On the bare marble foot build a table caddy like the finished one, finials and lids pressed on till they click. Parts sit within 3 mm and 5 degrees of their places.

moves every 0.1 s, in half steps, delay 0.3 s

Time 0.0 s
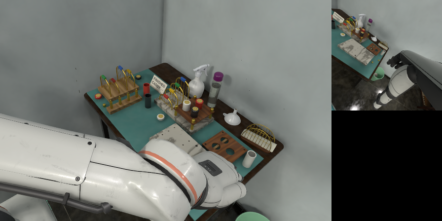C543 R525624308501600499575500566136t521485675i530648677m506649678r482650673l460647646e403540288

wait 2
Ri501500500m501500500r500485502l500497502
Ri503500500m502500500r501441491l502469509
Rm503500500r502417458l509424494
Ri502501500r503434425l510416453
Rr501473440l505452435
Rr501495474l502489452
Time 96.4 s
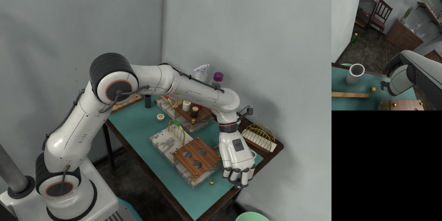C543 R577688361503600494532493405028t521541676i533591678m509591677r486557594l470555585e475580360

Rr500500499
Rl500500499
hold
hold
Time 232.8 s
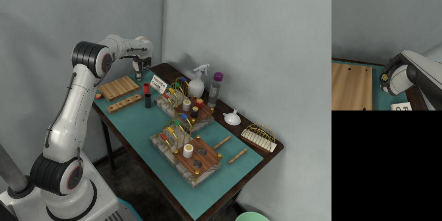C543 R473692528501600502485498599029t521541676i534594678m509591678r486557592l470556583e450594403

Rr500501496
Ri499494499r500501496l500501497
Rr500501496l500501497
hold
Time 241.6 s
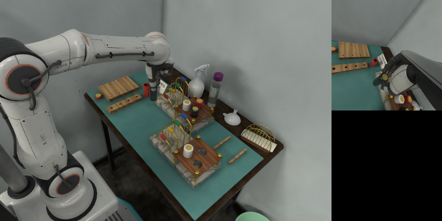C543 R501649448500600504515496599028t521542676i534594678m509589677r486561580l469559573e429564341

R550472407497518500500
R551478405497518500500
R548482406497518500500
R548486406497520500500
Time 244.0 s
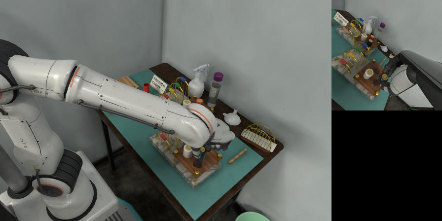C543 R542657368502600502566497575028t521542676i534593678m509589677r486561580l469559573e425564341

R499498502
hold
hold
hold
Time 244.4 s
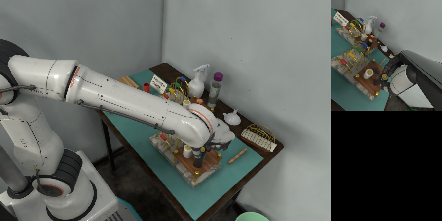C543 R542657368502600502566497575028t521542676i534593678m509589677r486561580l469559573e425564341

hold
hold
hold
R500502500
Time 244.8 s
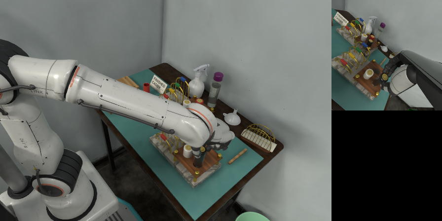C543 R542657368502600502566497575028t521542676i534593678m509589677r486561580l469559573e425564341

R500504500499500502500
R500506500
R500504500
R500506500
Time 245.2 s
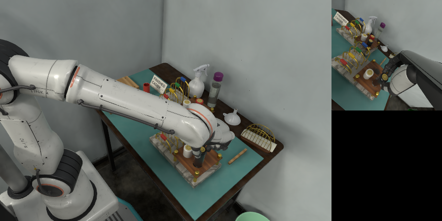C543 R542658368501600502566498575028t521542676i534593678m509589677r486561580l469559573e425564341

R500506500
R498504499
R498500499
hold
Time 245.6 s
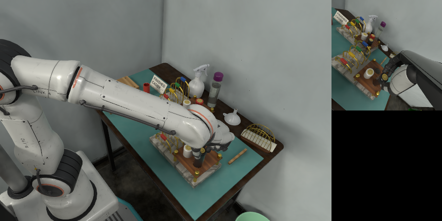C543 R543659368501600502566498575028t521542676i534593678m509589677r486561580l469559573e426564341

hold
R500510500
R500520500
R498526499
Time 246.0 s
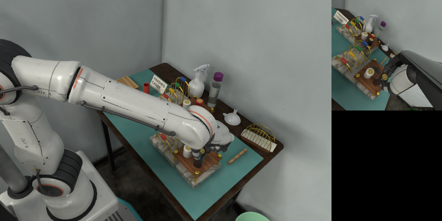C543 R542660368501600502566498575028t521542676i534593678m509589677r486561580l469559573e426564341

R498522499
R497520500
R500520500
R500518500
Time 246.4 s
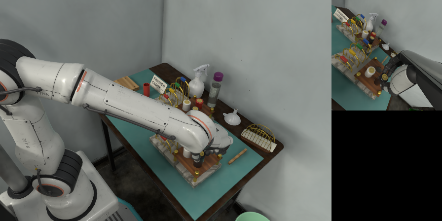C543 R542665368501600502566498575028t521542676i534593678m509589677r486561580l469559573e428564341

R498516499
R498514499
R500510500
hold
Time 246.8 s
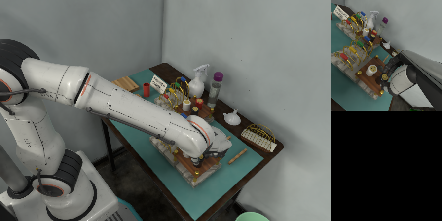C543 R542669368501600502566498575028t521542676i534593678m509589677r486561580l469559573e430564341

hold
Rt501510498i500495499m500496499
Rt500503500i500498500m500499500
Rt500499500i500501500m500501500
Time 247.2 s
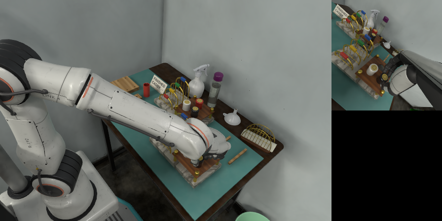C543 R542670368501600502566498575028t521542676i534593678m509589677r486561580l469559573e430564341

R502498501i499501500m500501500
Rt500499500i500502500m500502500
Rt500498500i500503500m500503500
R499500502t500494500i500506500m500507500r500499502l500499502
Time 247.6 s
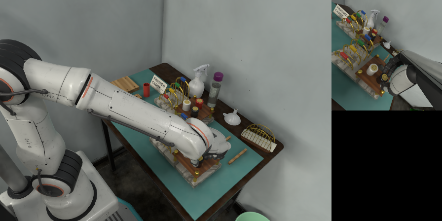C543 R543670368501600502566498575031t521540677i534595678m509590678r486561580l469559573e430564341

Ri500504500m500507500r500500505l500499504
Ri500501500r500499506l500498504
Rr500499504l501498507
R498490499r500496506l501498506
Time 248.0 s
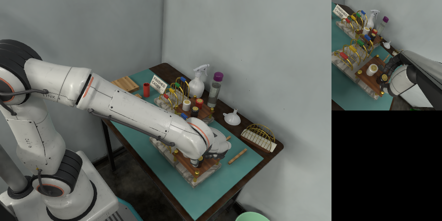C543 R543670368501600502566498575042t521535677i534600678m509597678r486560582l469558575e431564341

R498476499r500498507l500501504
R495468503r500498505l501500503
R486470515500496500500r500500503
R469478529500488500500t500497500i500503500m500503500
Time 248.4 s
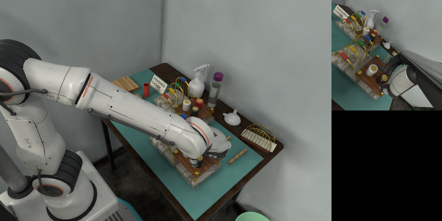C543 R543668368501600502566498575044t521534677i534599678m509599678r486557590l469556582e429564341

R453488544500480500500l500499501
R437496557500476500500
R426500569500474500500m500501500
R422502574502472501500
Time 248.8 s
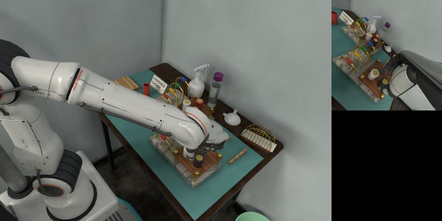C543 R536663374501600502559498580048t521532677i534602678m509601678r486557593l470556584e424564341

R422504574500470503500
R423504572500470503500
R422504574502470501500
R423506572502470501500
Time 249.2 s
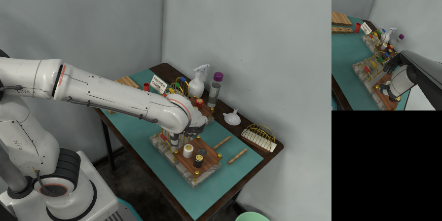C543 R520664389502600501542499591049t521531677i534602678m509602678r486557593l469555584e415565338

R422506574503470502500
R423508572503472502500
R423508572503472502500
R423508572503470502500
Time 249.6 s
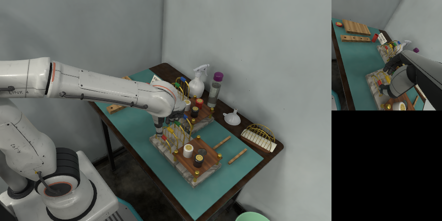C543 R504665405502600500520499598050t521531677i534602678m509602678r486557593l469555584e412566334

R422508574502470501500
R423508572502472501500
R422510574503472502500
R422510574503472502500
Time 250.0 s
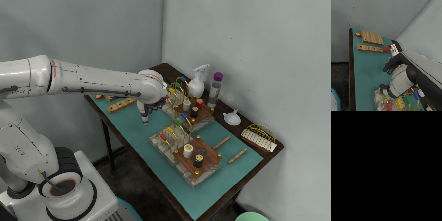C543 R487667421502600500499500600050t521531677i534602678m509602678r486557593l469555584e415566331

R423510572503470502500
R423512572503470502500
R422514574502472504500
R423512572503472502500
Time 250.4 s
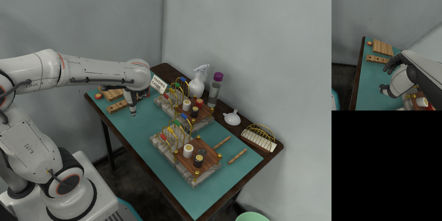C543 R471669436502600500477501597050t521531677i534602678m509602678r486557593l469555584e422565333

R423514572503472502500
R423514572503472502500
R425516573503472502500
R426518572503472502500
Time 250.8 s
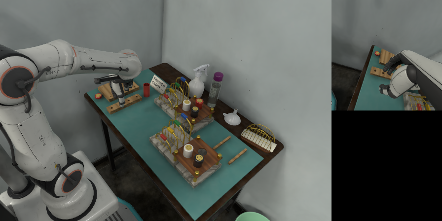C543 R454672452501600499457501590050t521531677i534602678m509602678r486557593l469555584e429564342

R425520570503472502500
R426522569503472502500
R432526564502474504500
R442530554502478504500
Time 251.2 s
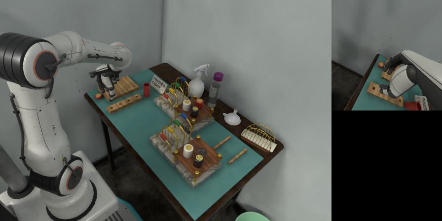C543 R437676468501600499438501579050t521531677i534602678m509602678r486557593l469555584e434566357

R458534541503484502500
R474532523503492502500
R491528508503498502500
R500520500
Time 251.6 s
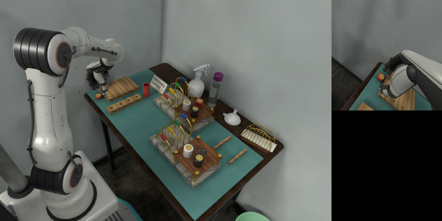C543 R425682480501600499426501567050t521531677i534602678m509602678r486557593l469555584e435570372

hold
hold
hold
hold
